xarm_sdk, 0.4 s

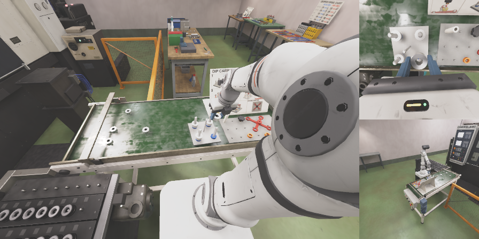R 396 -86 158, 17 2 -99, 12 -99 0, 40. Base. Head -6 48. Camera 2 142 597, 67 -7 -74, -10 -100 0
arm.set_servo_cartesian([395.5, -85.8, 158.1, -179.9, -9.8, 6.7])
arm.set_gripper_position(310)
base.move(0.0, 0.0, 0.0)
head.move(-5.7, 48.1)

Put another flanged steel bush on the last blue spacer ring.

arm.set_servo_cartesian([366.9, -91.0, 133.6, -179.8, -9.8, 11.9])
arm.set_gripper_position(235)
base.move(-0.1, 0.0, 0.0)
